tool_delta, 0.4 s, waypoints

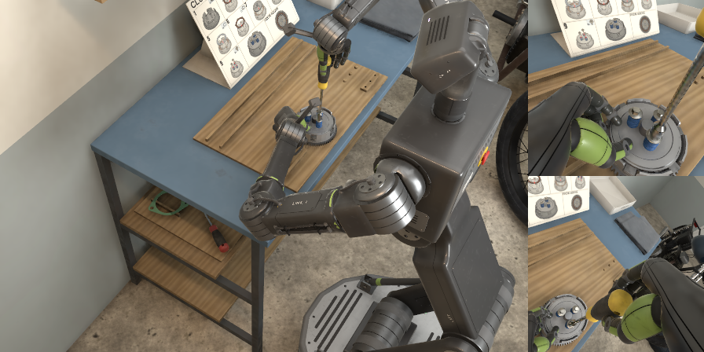R 175 1159 1308, -2 100 1, 27 0 96, 24, tips 15 29 124, 21 68 126, 4 67 125, -12 62 122, -27 64 109. L 129 1377 1306, 51 76 40, 61 1 -80, 11, tips 19 -28 124, 17 -63 125, 7 -44 73, -10 -41 65, -21 -39 59. Base. Camera 1434, 1 78 63, 100 -1 0

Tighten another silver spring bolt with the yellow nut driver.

R500500499499499534523t501484500i500513500m500513500r500517500l500514500 L492502506499498499502t497501500i499497501m500500500r500500499l500500500 B500500500
